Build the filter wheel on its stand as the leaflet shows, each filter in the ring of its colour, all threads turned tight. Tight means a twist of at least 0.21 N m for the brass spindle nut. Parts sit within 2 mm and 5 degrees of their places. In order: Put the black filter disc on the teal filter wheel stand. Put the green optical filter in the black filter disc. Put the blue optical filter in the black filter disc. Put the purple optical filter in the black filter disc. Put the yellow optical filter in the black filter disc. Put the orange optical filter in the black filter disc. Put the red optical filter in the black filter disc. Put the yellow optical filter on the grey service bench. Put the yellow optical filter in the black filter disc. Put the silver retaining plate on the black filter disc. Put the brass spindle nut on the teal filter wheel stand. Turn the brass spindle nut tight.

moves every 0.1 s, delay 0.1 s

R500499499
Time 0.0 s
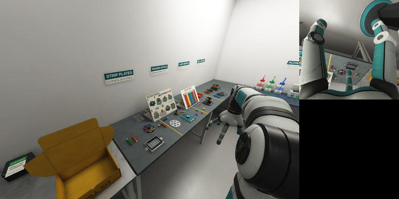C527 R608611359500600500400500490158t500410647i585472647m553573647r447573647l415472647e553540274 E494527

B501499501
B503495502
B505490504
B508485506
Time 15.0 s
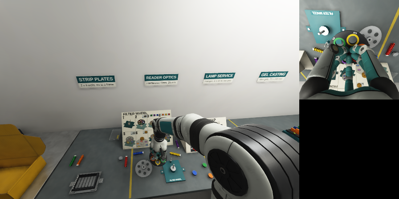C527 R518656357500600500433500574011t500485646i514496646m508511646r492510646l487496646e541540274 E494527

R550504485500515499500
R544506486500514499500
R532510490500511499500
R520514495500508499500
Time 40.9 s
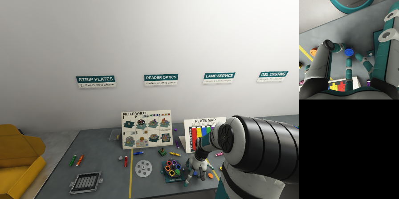C527 R575682346500600499459501591038t500473647i612464630m516522647r484521646l387463629e553542283 E494527

hold
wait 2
Rt500504500i501499499m498497500r502498500
Rt500506500m497496500r503496500
Rt500506500m497496500
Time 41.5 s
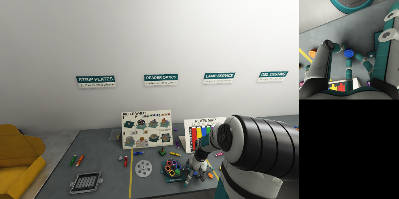C527 R575683346500600500459500591035t500475647i612464630m515521647r485521646l387463629e553543285 E494527

Rt500505500m497495500r503496500
Rt500502499m499499499r500499499
Rt500507497i499501501m496495497r503496498l502501502
R501498500t500513493i496502503m493491494r507491495l506502505
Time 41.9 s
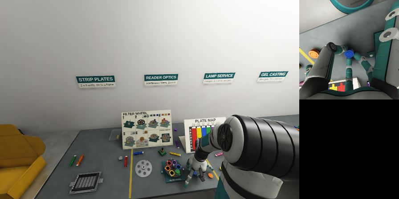C527 R575683346500600500459500591026t500480647i613463629m512517647r487517647l387463629e553543285 E494527

R501496500t500519489i494502506m490486491r510486491
R500492499i494502505l506502505
R500489499i494502505l506502505
R500487499i494502505l506502505
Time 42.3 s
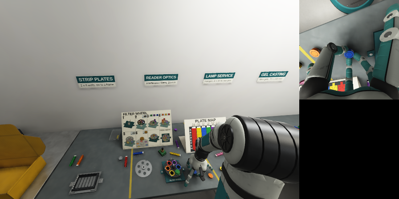C527 R575681346500600500459500591022t500483646i607465634m511515646r488516646l392465633e553542283 E494527

R500486500i494502504l506502504
R500489499i494502504l506502504
Ri494502504l506502504
Ri493502504l507502504
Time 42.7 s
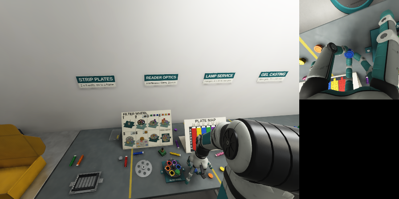C527 R575676347500600500459500591022t500483646i600468640m511515646r488516646l400467639e552541279 E494527

Rl507502504
hold
R496496501i497501502l505502502
R487489502
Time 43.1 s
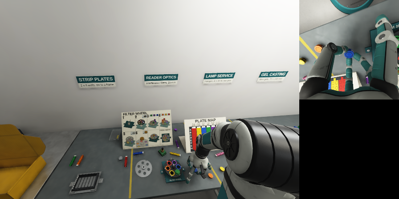C527 R575676346500600500459500591022t500483646i593470643m511515646r488516646l407470643e551541279 E494527

R476482504
R466476507
R460475508
R458479507t500516490i501500499
